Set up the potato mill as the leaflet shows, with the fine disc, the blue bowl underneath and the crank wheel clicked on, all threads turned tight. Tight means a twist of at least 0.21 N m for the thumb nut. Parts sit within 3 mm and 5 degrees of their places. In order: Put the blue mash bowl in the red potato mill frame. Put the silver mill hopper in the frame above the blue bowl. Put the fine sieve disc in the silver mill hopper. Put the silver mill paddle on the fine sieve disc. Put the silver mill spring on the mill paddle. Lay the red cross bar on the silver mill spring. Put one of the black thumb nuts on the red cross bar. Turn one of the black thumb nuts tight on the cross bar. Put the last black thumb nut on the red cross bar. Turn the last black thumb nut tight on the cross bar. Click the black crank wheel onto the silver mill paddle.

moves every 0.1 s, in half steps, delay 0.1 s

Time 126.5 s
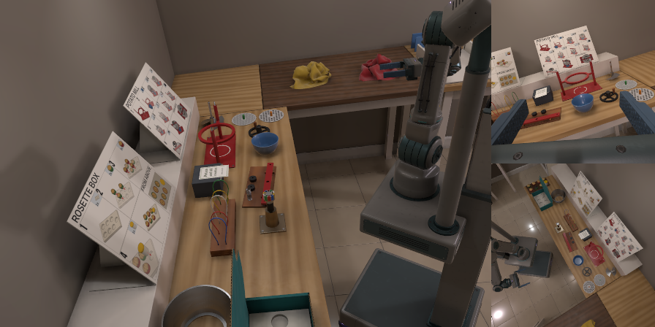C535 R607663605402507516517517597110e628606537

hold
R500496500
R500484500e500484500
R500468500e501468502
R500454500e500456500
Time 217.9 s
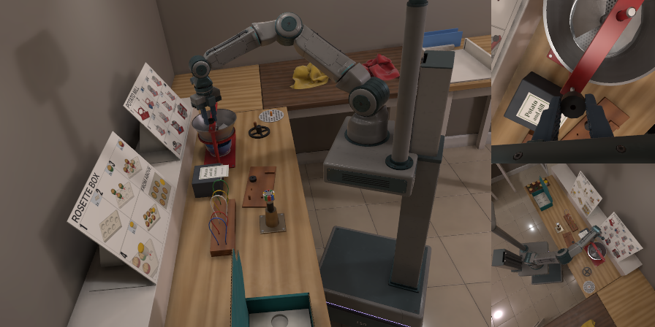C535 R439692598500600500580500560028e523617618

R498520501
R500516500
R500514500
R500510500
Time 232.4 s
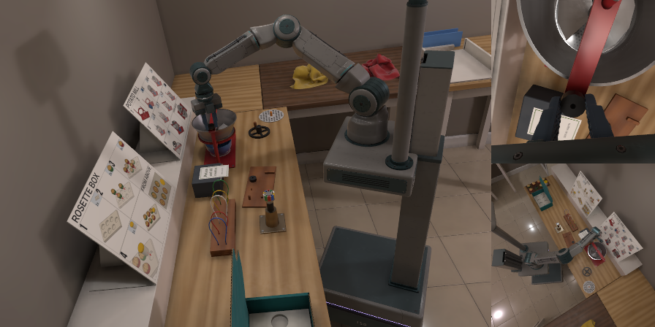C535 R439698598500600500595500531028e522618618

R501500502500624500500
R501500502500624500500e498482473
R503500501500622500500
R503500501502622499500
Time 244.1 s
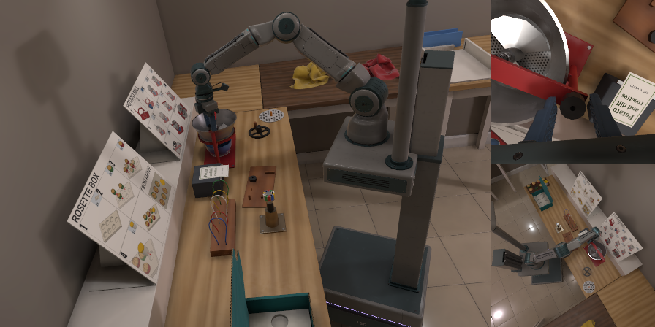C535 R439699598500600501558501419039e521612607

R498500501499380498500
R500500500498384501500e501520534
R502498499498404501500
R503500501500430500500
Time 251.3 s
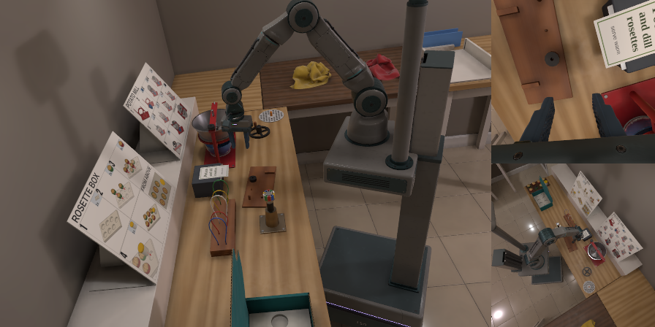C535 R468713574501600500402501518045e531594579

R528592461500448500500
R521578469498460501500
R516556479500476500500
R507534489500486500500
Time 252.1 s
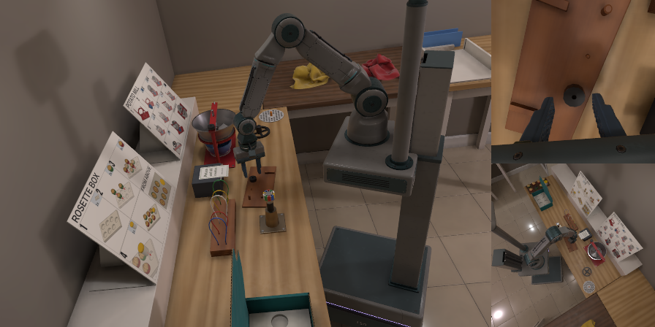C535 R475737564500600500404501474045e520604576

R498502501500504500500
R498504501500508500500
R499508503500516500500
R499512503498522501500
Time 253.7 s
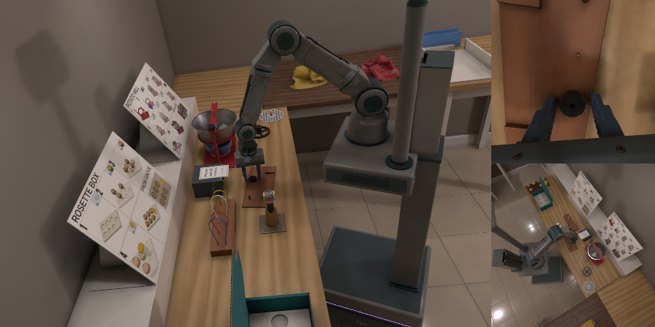C535 R475744565500600500400500494028e516609574

hold
R500496500
R500492500
R501478502500496500500
R500460504500490500500
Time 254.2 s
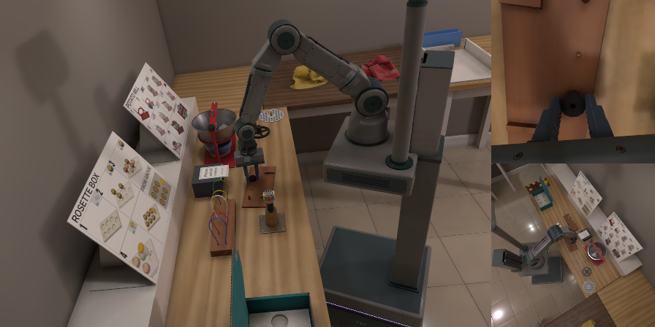C535 R475743565500600500400500494028e516608574

R499440510501478502500e536464526
R497424518500462500500e547458537
R492412530500448500500e552458546
R489408541500438500500
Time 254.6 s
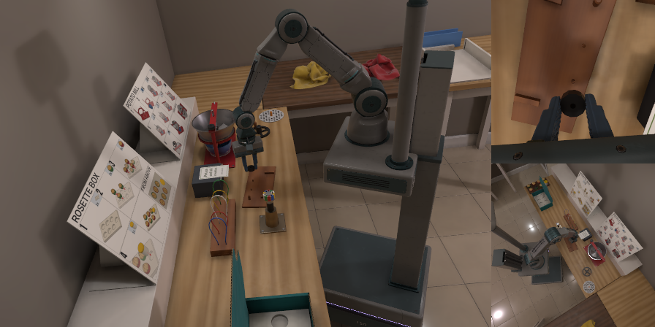C535 R474730567500600500403500474028e523601578

R487412554500432500500
R483420563499430498500
R481428571499430498500
R480434574500430500500
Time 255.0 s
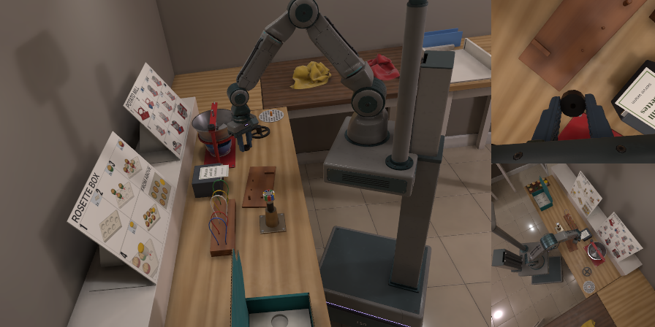C535 R471712579500600500426500432028e534594589

R481440578500430500500
R480444581500430500500
R477450583500428500500
R476454581500428500500
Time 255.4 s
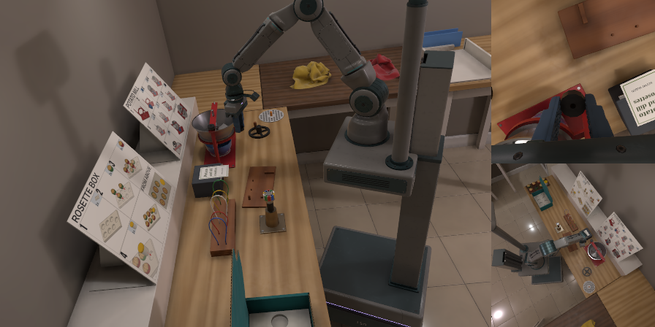C535 R467700595500600499468499405028e540593599

R475460580502426499500
R473464581503426501500
R471470582501424502500
R468474581500424500500e495534559
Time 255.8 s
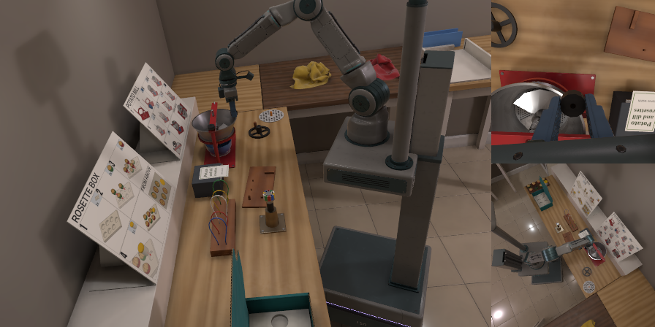C535 R462691611500600500520500402028e541596608

R466480577500422500500
R464486577500422500500
R464492574500422500500
R465496571501422502500
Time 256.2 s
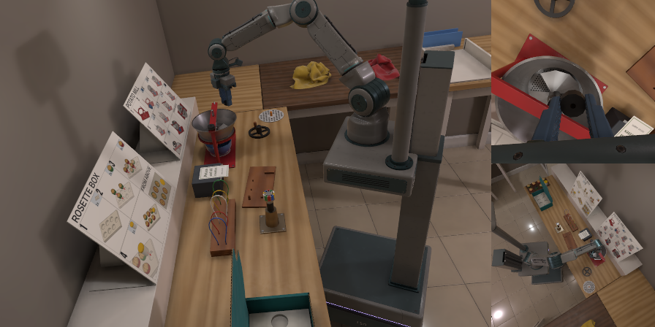C535 R455687627500600500569500427028e539603620

R465500567501422502500
R466502564503420501500
R465506560502420499500
R466508557500420500500
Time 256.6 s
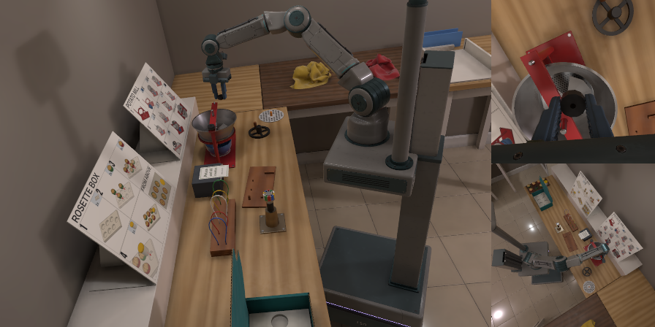C535 R447687641500600500597500475028e534614628

R468510553500426500500
R473510546501434502500
R480510533501448502500
R486506520501464502500
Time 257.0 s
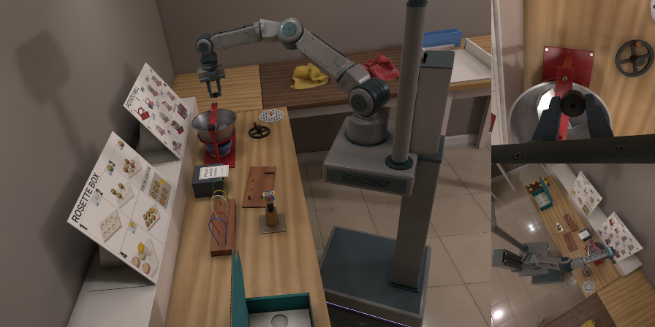C535 R441689651500600500597500525028e527626632

R493502511500480500500
hold
hold
hold
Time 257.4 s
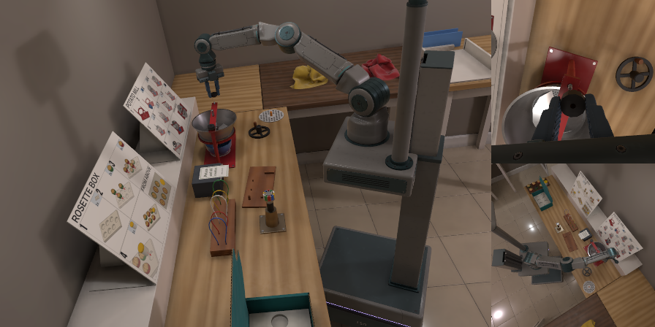C535 R440690653500600500593500537028e525629632

R500504500
R498508501
R494514501
R494518501501500502500
R495522503
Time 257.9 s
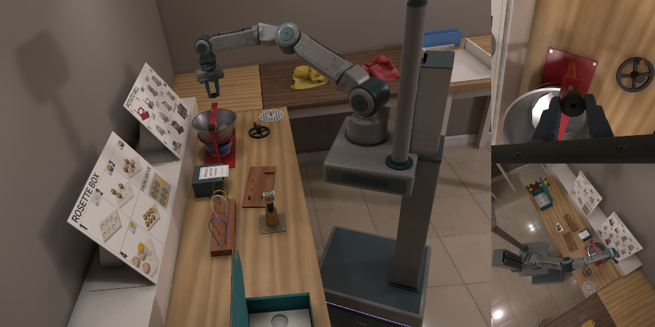C535 R439691653500600500593500537028e525630632

R498522504
R498520501
R499518498e500510507
R500514500e500508507
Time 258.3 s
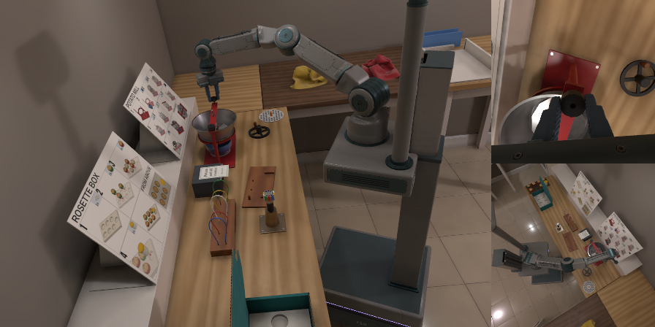C535 R438696654499600500593501537028e524632633

R500512500e500506504
R500506500500500500500e499502503
R500504500
hold
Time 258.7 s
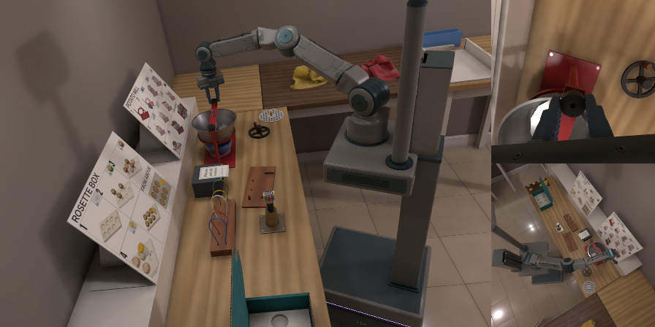C535 R438698654499600500593501537028e524633634

hold
R500504500500524500500
R500504500500552500500
R500504500500584500500
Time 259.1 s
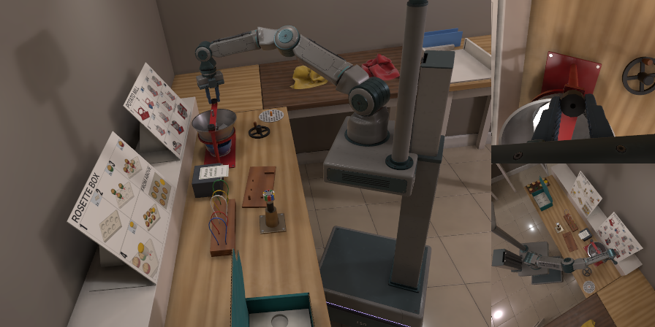C535 R438698654499600500596501527028e524633633

R502504499500608500500
R502504499502622499500
R502504499500624500500e495492487
R502504499500624500500
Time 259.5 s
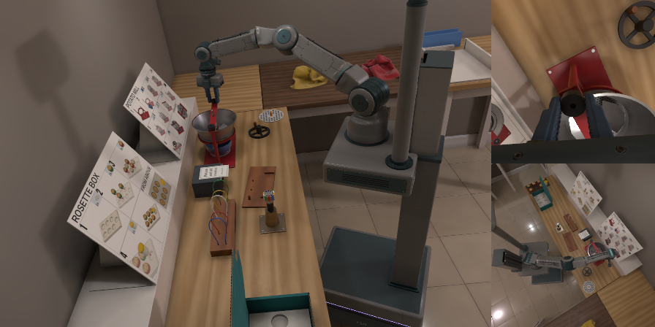C535 R438698654500600501589501454028e523631631

R503504498500624500500
R503504498500624500500
R505504497500624500500
R505504497500624500500
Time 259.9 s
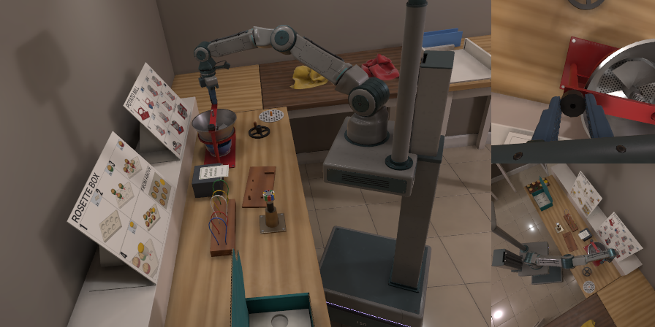C535 R438698654500600501522501402028e521629627

R504504495500624500500e496492489
R504504495500624500500
R504504495500624500500
R506504494500624500500
